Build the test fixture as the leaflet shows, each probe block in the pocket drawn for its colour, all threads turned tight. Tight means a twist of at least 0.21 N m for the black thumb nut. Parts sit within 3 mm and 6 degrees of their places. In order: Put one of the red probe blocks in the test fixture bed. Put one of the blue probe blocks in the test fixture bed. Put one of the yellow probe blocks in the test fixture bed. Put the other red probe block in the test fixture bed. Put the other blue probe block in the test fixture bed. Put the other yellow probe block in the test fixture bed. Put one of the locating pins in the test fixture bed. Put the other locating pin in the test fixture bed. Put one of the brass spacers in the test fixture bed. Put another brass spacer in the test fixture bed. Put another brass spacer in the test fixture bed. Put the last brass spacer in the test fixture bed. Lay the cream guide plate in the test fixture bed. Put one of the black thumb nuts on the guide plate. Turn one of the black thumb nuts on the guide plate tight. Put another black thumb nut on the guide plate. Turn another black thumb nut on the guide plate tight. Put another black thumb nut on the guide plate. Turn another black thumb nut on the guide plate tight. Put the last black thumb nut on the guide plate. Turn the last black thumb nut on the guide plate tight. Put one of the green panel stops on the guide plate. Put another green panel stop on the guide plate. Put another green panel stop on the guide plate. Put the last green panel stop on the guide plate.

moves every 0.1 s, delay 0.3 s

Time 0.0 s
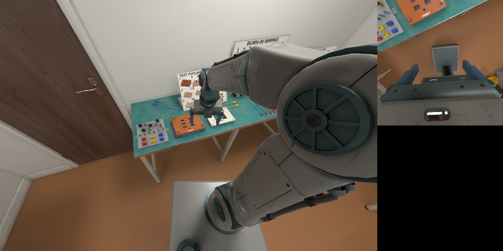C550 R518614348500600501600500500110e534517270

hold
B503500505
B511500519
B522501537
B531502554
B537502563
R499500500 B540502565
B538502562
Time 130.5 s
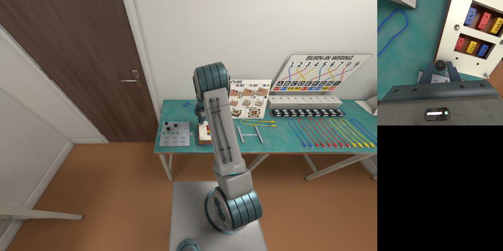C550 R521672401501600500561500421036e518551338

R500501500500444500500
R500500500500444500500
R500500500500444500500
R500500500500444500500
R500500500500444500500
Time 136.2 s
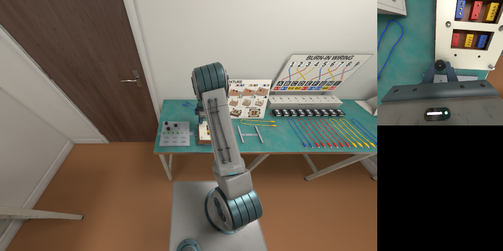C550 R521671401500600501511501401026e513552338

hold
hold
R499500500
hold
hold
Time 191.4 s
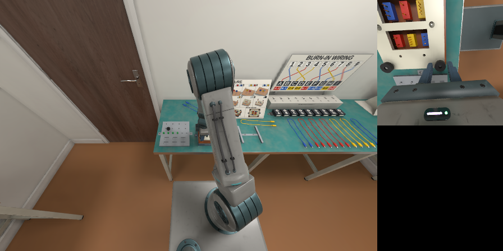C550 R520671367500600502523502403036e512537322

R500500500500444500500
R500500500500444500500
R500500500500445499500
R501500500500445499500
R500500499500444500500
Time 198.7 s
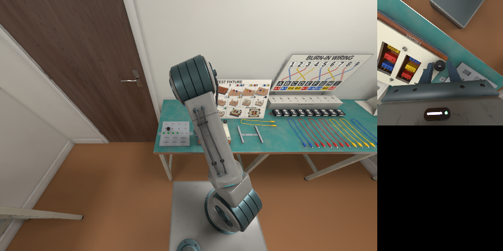C550 R520672367500600501436501423036e504540321

R501500500500445500500
R500500500500445500500
R500500500500444500500
R501500500500444500500
R500500500500444499500
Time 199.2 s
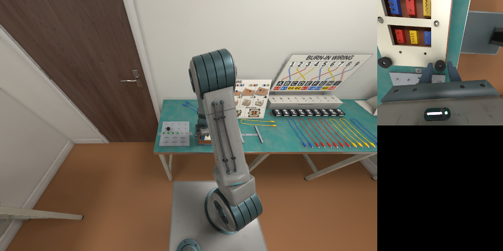C550 R520672367500600501542501409036e515537322

R500500500500445499500
R500499500500445500500
R501499499499444500500
R501500499499444500500
R500501500500445500500
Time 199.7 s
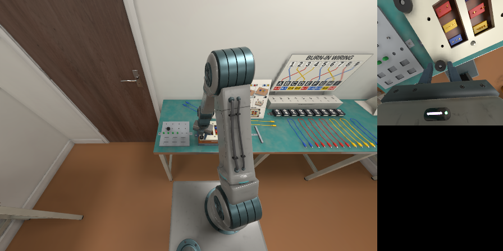C550 R520672367500600501598500480036e525536324

R500500500500445500500
R500500500500444499500
R500500500500444500500
R500500500500445500500
R501500500500445500500
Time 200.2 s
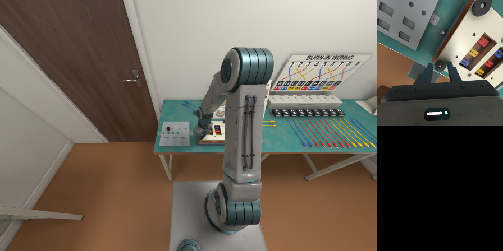C550 R520672367500600501567499574036e534537325

R500500500500444500500
R500500500500444500500
R501500500500445499500
R500500500500445499500
R500500500500444500500
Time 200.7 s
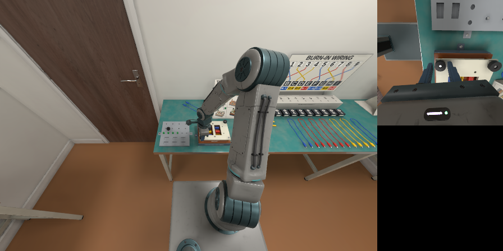C550 R520672367500600501471499596036e545539327

R500500500500446500500
R501500500500454500500
R500500501500464500500
R500500500500479500500
hold
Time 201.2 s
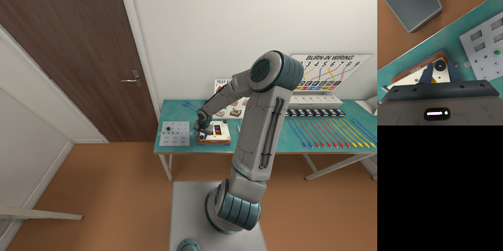C550 R520672367501600502404500526036e555542328

hold
R500500500500501500479
hold
hold
hold
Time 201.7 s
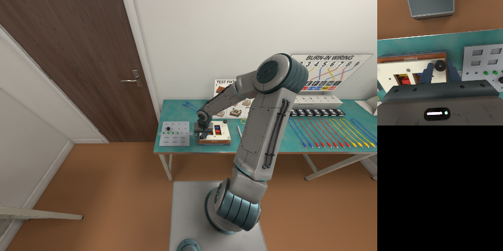C550 R520672367500600502400500501036e558543328

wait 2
R500500500500514500500
R500500500500529500500
R500500500500542500500
R500500500500551500500
R500500500500556500500
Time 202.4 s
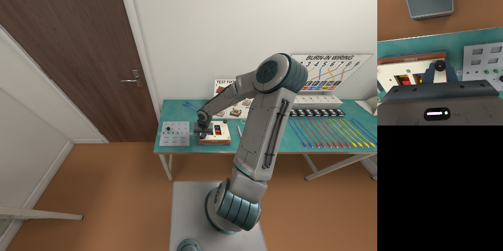C550 R520672367500600502402500521026e555542328

R500500500500556501500
R500500500500556501500
R500500500500556500500
R500500500500556500500
R500500500500556500500
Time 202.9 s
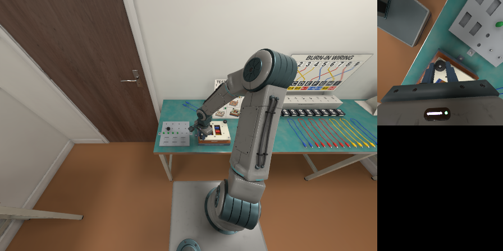C550 R520672367500600501465499594026e545539327

R500500500500556500500
R500500500500556500500
R500500500500556500500
R500500500500556500500
R500500500500556500500
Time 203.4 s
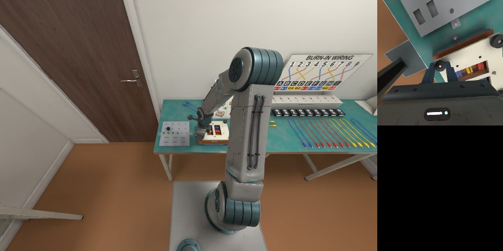C550 R520672367500600501563499578026e534537325

R500500500500555500500
R500500500500548500500
R500500500500539500500
R500500500500532500500
R500500500500527500500
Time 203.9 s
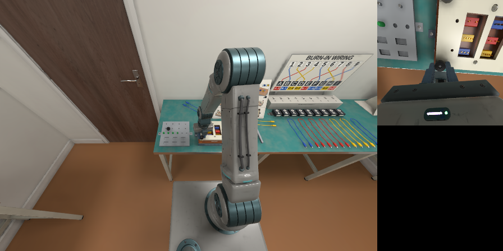C550 R520672367500600501600500497026e525537324

R500500500501524500500
R500500500501522500500
R500500500500519500500
R500500500500515501500
R500500500500509501500
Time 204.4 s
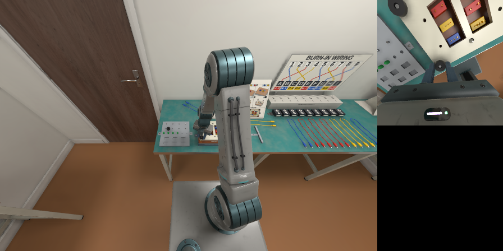C550 R520672367500600501583500444026e520537323

hold
hold
R500500500500501500511
hold
hold
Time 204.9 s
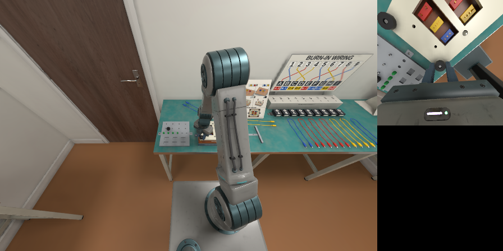C550 R520672367500600501574501433026e519537323

hold
hold
hold
R499493500
R498485500500499500500
R492481503501493500500
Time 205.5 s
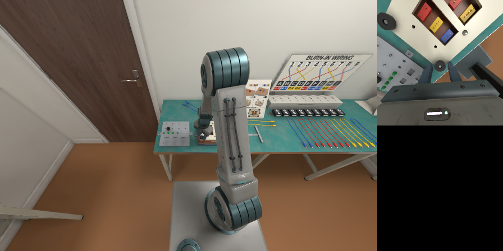C550 R520672367500600501574500433037e519537323

R486482507500487500500
R481487510500484500500
R479492511500482500503
R478496510500481500500
R478497511500481500500
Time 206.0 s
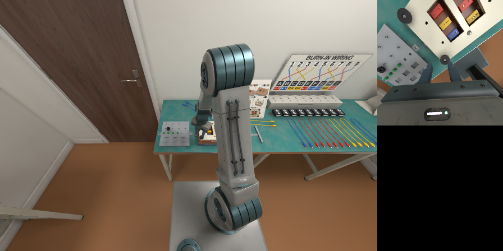C550 R514663370500600501585501448038e518534318

R478499511500481500500
R479500510500481500500
R479501510500481500500
R478501511500482500500
R478502511500482500500
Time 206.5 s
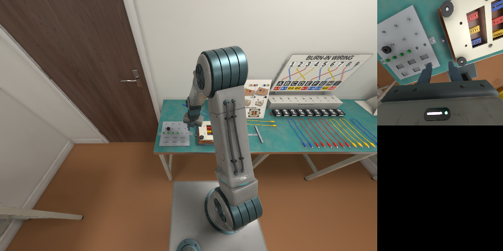C550 R502662376500600501598500481040e515536320

R478503510500482500500
R479503510500481500500
R479503510500481500500
R479505511500482500500
R478505511500482500500
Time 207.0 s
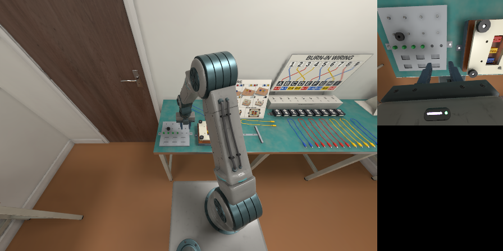C550 R491664382500600501599500515040e512540325

R479506511500481500500
R479506510501481500500
R479507510500482500500
R478507510500481500500
R478508511500481500500
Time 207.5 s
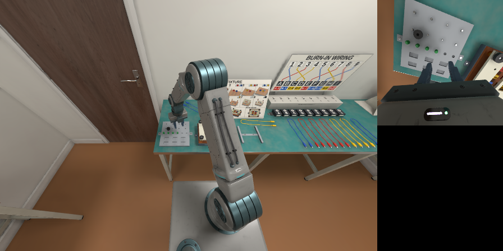C550 R480666387500600501589499545040e509546331

R478509511500482500500
R478512511500482500500
R479514510500482501500
R480516509500482501500
R482517509501484500500
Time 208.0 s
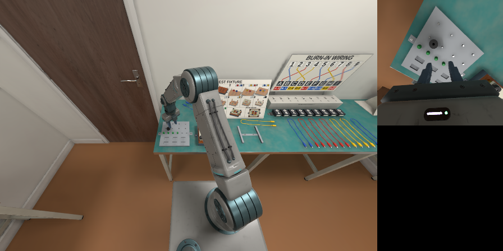C550 R468672394501600500567499575040e505555337

R487517506501489500500
R493515503500494500500
R498509501
hold
hold
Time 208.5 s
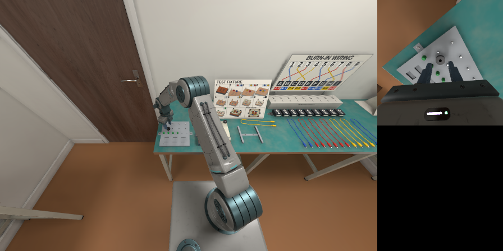C550 R461680397501600501550499587040e501565343

R501499500
hold
hold
R501505501500499501500
R501511501
R501514501
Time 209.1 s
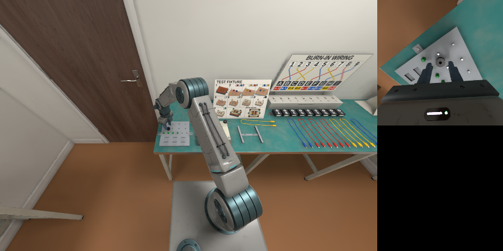C550 R461681397501600501549499587040e501566343

R500512500
R500507499
R500502500
hold
R500500500501499500477
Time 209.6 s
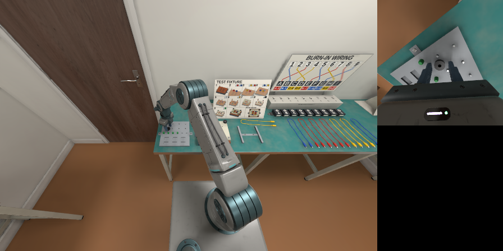C550 R461686397500600500549500587040e501569345

hold
R500499500500500500500
hold
hold
hold
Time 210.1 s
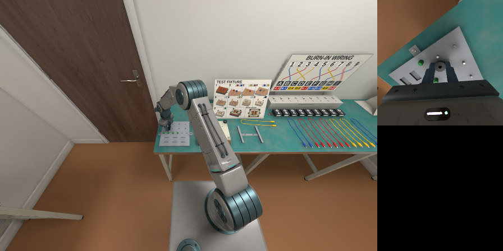C550 R461686398500600501548499588026e500569344

R501493500
R503485499500501500500
R514478496500504500500
R527475492500508500500
R539475489500511500500
